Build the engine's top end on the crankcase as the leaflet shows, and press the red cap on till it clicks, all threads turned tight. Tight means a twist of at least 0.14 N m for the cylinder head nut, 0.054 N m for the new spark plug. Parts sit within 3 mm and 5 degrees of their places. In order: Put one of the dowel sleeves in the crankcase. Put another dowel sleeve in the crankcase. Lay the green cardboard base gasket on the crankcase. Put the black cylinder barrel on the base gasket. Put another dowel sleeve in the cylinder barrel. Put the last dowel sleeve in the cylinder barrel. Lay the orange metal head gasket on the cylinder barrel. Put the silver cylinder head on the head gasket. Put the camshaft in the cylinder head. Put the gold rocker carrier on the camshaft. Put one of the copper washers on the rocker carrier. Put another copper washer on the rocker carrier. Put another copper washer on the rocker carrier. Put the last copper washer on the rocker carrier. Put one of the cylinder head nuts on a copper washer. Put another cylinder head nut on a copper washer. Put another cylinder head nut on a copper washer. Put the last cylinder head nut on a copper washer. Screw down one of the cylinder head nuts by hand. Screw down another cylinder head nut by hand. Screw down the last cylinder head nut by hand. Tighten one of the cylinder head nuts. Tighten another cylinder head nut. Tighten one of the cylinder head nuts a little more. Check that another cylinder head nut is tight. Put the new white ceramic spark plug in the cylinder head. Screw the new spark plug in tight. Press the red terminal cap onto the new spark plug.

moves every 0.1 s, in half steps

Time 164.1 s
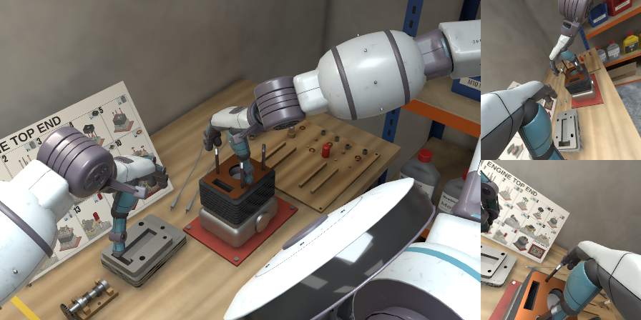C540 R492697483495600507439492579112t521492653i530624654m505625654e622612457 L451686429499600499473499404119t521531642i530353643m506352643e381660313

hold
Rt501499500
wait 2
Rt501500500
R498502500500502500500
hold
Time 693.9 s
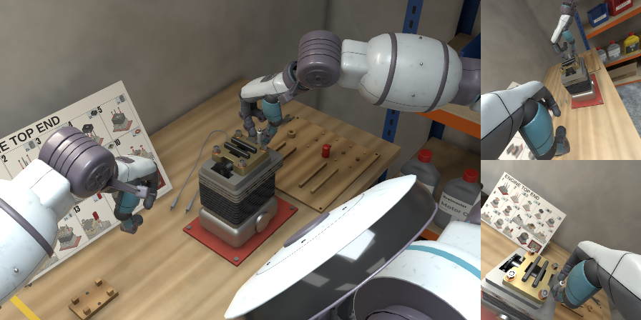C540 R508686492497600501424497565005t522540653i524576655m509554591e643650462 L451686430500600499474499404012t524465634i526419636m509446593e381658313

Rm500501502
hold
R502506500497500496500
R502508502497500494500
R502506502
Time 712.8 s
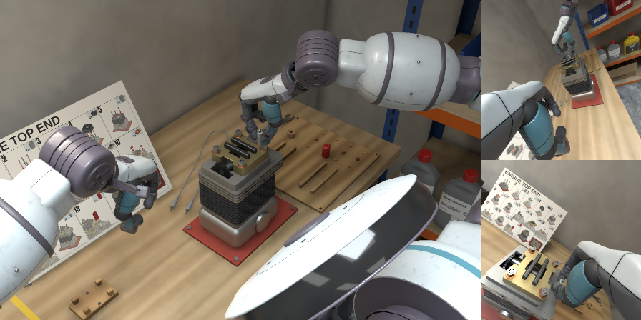C540 R509687492500600499424500565002t522542652i524573655m509556587e642648462 L452686430500600499474499404012t524465634i526419636m509446593e381658313

Rt497497500i502503500
Rt491501500i508500500
Rt487505500i511495500
Rt489507500i511493500
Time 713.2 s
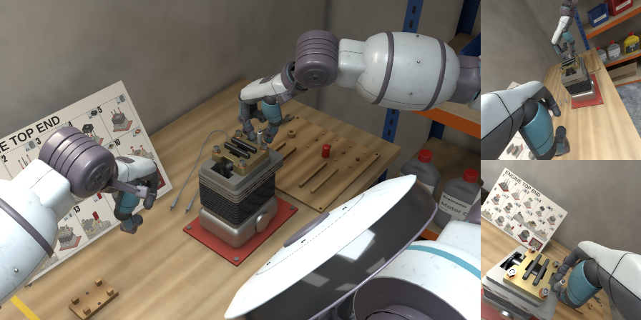C540 R509687492500600499424500565001t512543653i533572655m509556587e642648462 L451686430500600499474499404012t524465634i526419636m509446593e381658313

Rt495508500i505493500
Rt502508500i499492499
Rt507509499i495490497
Rt508505500i495493498
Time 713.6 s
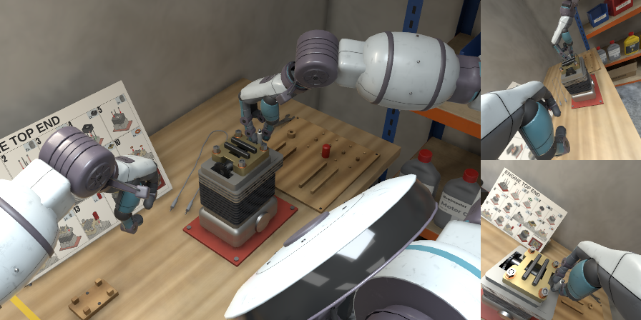C540 R509687492500600499424500565000t512551652i534566655m509556587e642648462 L451686430500600499474499404012t524465634i526419636m509446593e381658313

Rt507502500
Ri497495498
Rt508502499i497495498
Rt508502499i496495498
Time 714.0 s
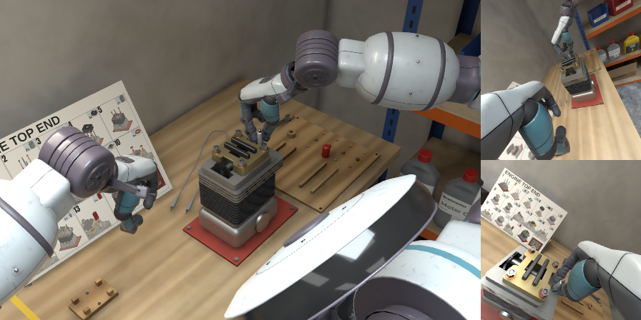C540 R509687492500600499424500565000t513549652i531568655m509556587e642648462 L451686430500600499474499404012t524465634i526419636m509446593e381658313

Rt509503498i496495497
Rt510504498i496495497
Rt510505498i497494497
Rt509506498
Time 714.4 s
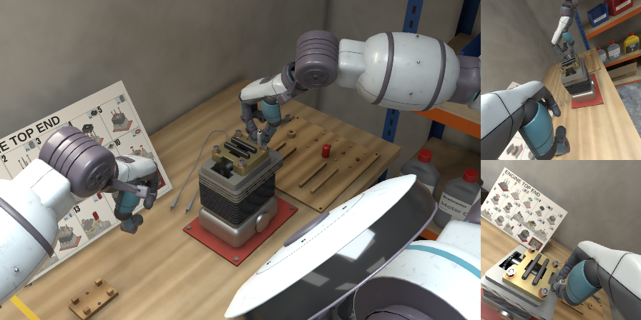C540 R509688493500600499424500565000t518546652i525570655m509556587e642648462 L452686430500600499474499404012t524465634i526419636m509446593e381658313

Rt505498500i498501500
Rt504496500i499503500
Rt503494500i499505500
Rt500496500i501503500
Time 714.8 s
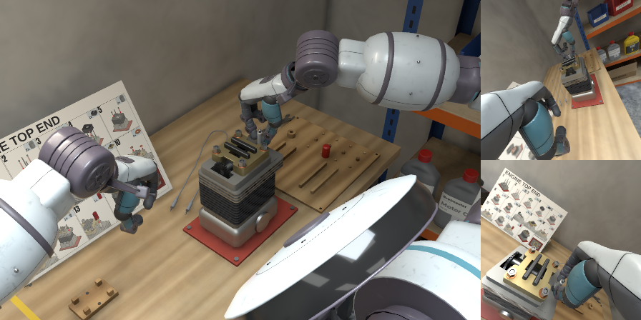C540 R509687492500600500424500565004t522541652i524574655m509556587e642648462 L451686429500600499474499404012t524465634i526419636m509446593e381658313

Rt494499500i506501500
Rt488504500i510497500
Rt487507500i511494500
Rt492508500i507493500
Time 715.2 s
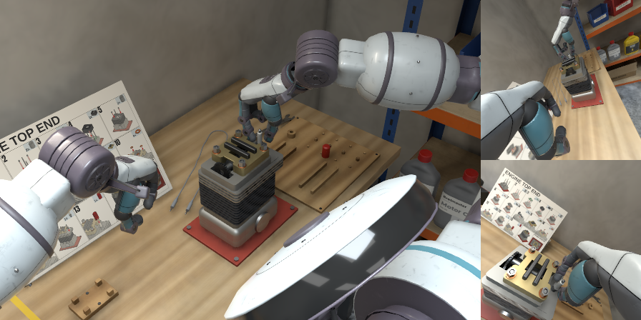C540 R509687492500600500424500565000t509544653i535571655m509556587e642648462 L452686430500600499474499404012t524465634i526419636m509446593e381658313

Rt499508500i501493499
Rt506508499i497491498
Rt508508499i495491498
Rt507503500i496494499
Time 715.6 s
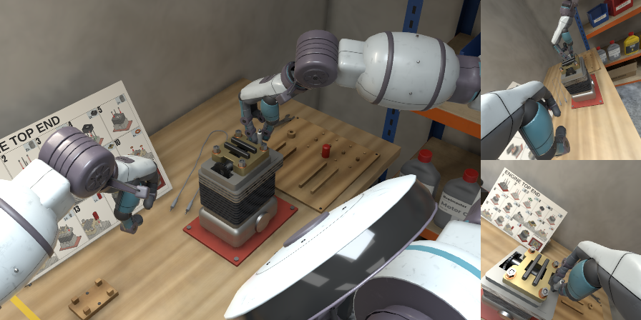C540 R509687492500600500424500565000t512551652i534566655m509556587e642648462 L451686430500600499474499404012t524465634i526419636m509446593e381658313

Rt507502500i497495498
Ri497496497
Rt508502499i496496497
Rt509502498
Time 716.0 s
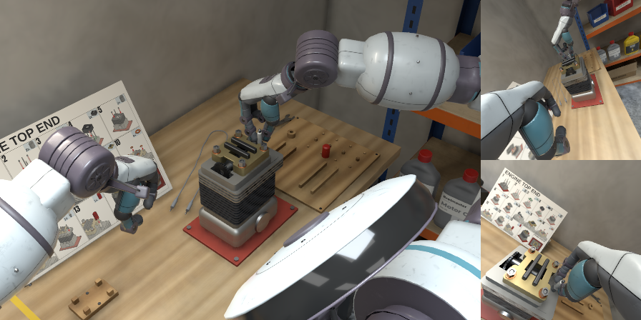C540 R509688492500600499424500565000t513549652i530569655m509556587e642648462 L451686430500600499474499404012t524465634i526419636m509446593e381658313

Rt510503498i496494497
Rt510504498i496494497
Rt509505499i497493498
Rt508506498i499493498
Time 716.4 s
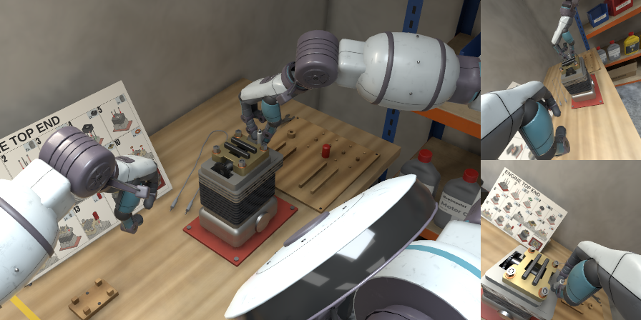C540 R509688493500600499424500565000t519545652i524570655m509556587e642648462 L452686430500600499474499404012t524465634i526419636m509446593e381658313

Rt504497500i499502500
Rt503494500i500504500
Rt502495500i500505500
Rt496497500i503502500
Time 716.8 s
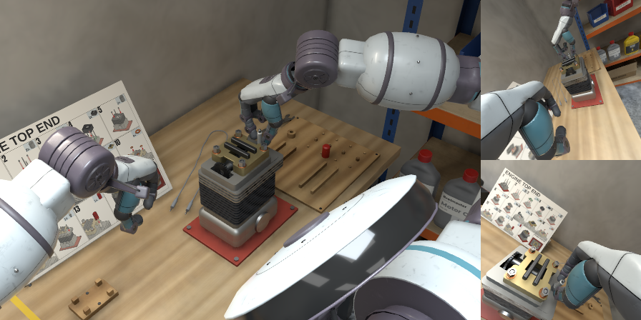C540 R509687492500600500424500565005t522540652i524575655m509556587e642648462 L451686429500600499474499404012t524465634i526419636m509446593e381658313

Rt490502500i508499500
Rt487506500i511495500
Rt489508500i510493500
Rt497508500i504493499
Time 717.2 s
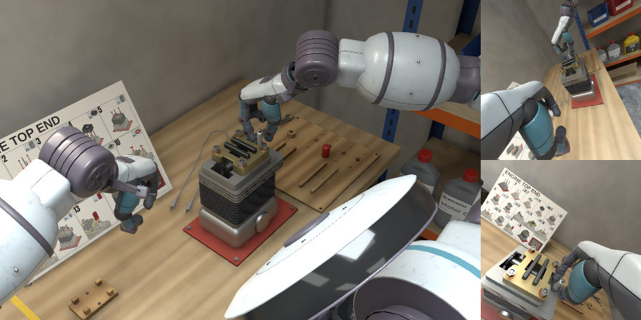C540 R509687492500600500424500565000t509545653i535571655m509556587e642648462 L452686430500600499474499404012t524465634i526419636m509446593e381658313

Rt504508499i498492498
Rt508508499i495490498
Rt508504500i496494499
hold
